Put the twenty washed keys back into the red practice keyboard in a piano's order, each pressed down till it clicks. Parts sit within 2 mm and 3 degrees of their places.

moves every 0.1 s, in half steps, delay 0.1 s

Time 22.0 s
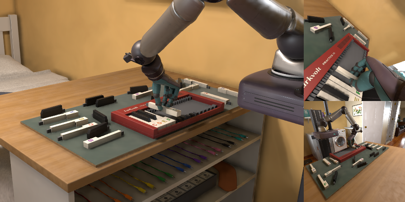C518 R512605551500600500570499572008t515535624i524557626m506558625r490543556l478542551e535500472

hold
hold
hold
Rt502512496i498493497
hold
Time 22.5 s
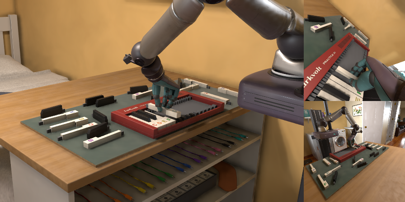C518 R512606551500600500569500572008t515535624i524557626m506558625r490543556l478542551e535500472

hold
R503500501500504500500
R503500501500506500500
R502504503496506498500
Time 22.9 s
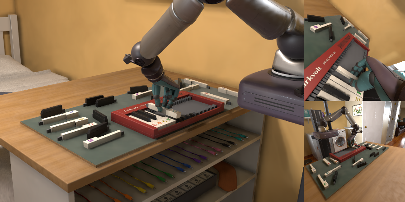C518 R512606551500600500570499571008t515535624i524557625m506558625r490543556l478542551e535500472

R500506504494504494500
R500510504493502492500
R499512503493500492500
R500512500
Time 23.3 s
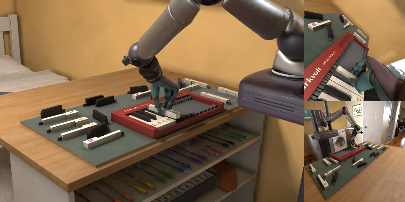C518 R512607551504600497572499570008t515535624i524557625m506558625r490543556l478542551e533501474

R502510499498500501500
R503508498
R504506500502500503500t502509497i499495498m500496498
Rt501503499i500498499m500499499
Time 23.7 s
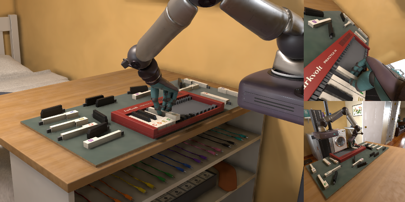C518 R512609551504600496572500570008t515535624i524557625m506558625r490543556l478542551e532502476

Rt500499500i500501500m500501500
Rt500497500i500503500m500503500
Rt500496500i500504500m500504500
Rt500497500
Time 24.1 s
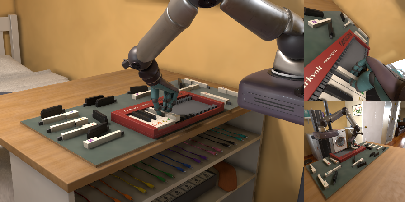C518 R512610551504600497572500570012t515533624i524560625m507560625r490543556l478542551e532503475

Rt500497500
hold
Rt500497501
Rt500496501
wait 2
R502488499t500495501
R502480499t500501501i500495500m500496500r500497511l501497509
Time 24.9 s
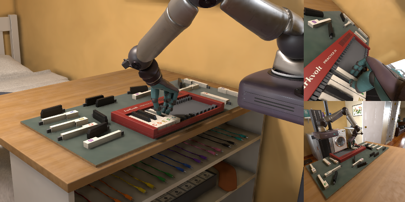C518 R512610552504600497572500570015t515532623i524562625m507563625r490543556l478542551e532503475

R497476499501498502500t500502501
R495482499504496502500t500504500i500495500m500495500
R492490498505494504500t500505500i500495500m500495500
R491496496505494504500t500505500i500495500m500495500
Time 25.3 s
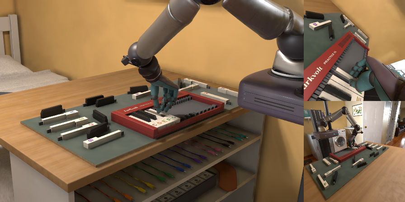C518 R511607551503600498571500570010t515533625i524557625m507559625r490540566l479539559e533501474

R493502497503496505500t500505500i500495500m500495500
R496508498t500505500i499496500m500495500
R503516501t500505500
R504524502m499500500
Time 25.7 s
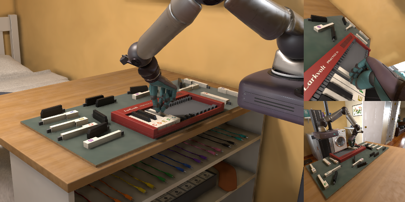C518 R509607551500600500569500572000t515539625i524552626m507553625r490540566l479539560e534501473

R505526504t500505498i499497499m499497499r500500499l500500499
R505530501i500498499r500500497l500500498
R504528500m500498500l500500497
Rr500500497
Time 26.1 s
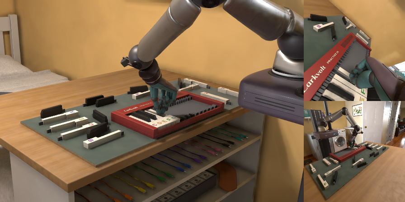C518 R510609552500600501569500572000t514539625i522547624m506549624r490540565l479539559e533503473

Rt502509498r500501498l500501498
R500526496t502514496i500499500m500498499r500501497l501501498
Rt502516495m500497499r500500497l501501498
Rr500500497l501501498
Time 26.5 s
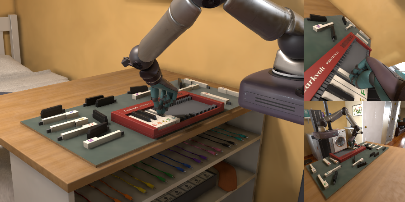C518 R510609552500600501569500572000t514539625i522545623m506547623r490541562l479539556e533503473

R500520496r500500497l500500498
R499510494l500500498
R497488495499498498500t502512495i500501500m500499499l500500499
R491456496499496498500t502502498i502508501m500507500r500500502l500500502
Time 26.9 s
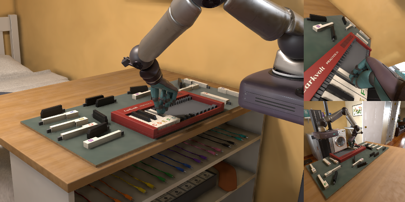C518 R510609552500600500569500572000t514540625i523546624m506548624r490540559l479540553e533502473

R474438499500486500500t501490500i501513502m500513501r500500504l500499503
R452440501498474501500t500486501i500514501m500513501
R421460500500456500500i500513500m500512501l500500502
R389480501500440500500r500500502l500500502
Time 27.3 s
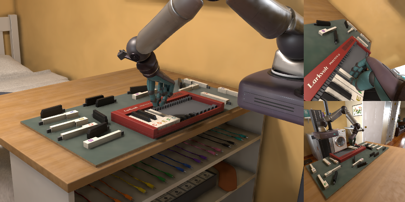C518 R506601551500600500564500577010t515534624i524559626m506559625r490540562l479539556e536498473

R363492500501430502500i500504500
R349498501501422502500r500500502l500500502
R344498500501418502500r500500502
R341498499498416501500r500500502l501500502
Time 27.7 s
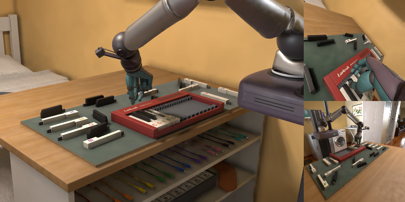C518 R485599552501600500531500595024t515528625i524566625m506566625r490540564l478539558e534499475

R341498499499416503500
R341498502499416503500
R342498501499418503500
R344498500499418503500
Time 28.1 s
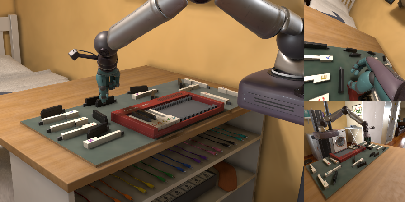C518 R458599552501600500483501599024t515527625i524566626m506566625r490540566l479539559e529501484

R356500500499424503500
R377506501500434504500
R408514502500450504500
R440524501499468503500
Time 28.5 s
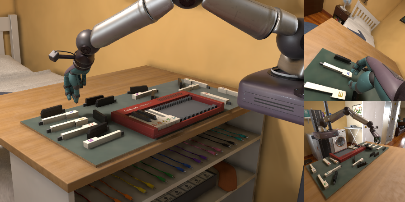C518 R433600551501600500442501582024t515527625i524566626m506566625r490540566l479539560e523506499

R468530501499482503500
R487532501
R498526501
R502518499
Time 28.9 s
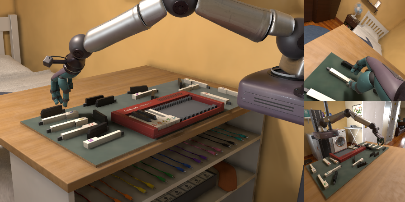C518 R425604552501600500431500572024t515527625i524566626m506566625r490540566l479539560e520512506

hold
R503504501
R503500501
hold
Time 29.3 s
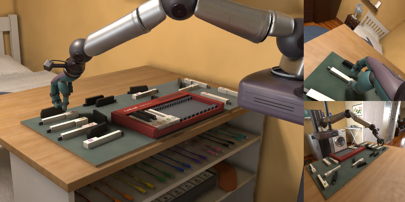C518 R424607552500600500431500572024t515527625i524566626m506566625r490540566l479539560e520514506

hold
R499508494
R493518488
R489528486500498500500
R490532487
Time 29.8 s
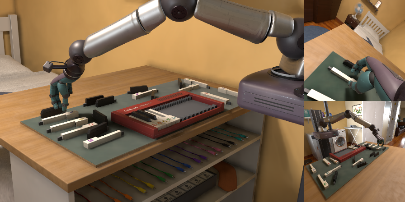C518 R424608551500600500431500572024t515527625i524566626m506566625r490540566l479539560e519515506

R496532493
R498528497t500506500i500494500m500496500
R502520499
R502510499t500506500i500494500m500496501
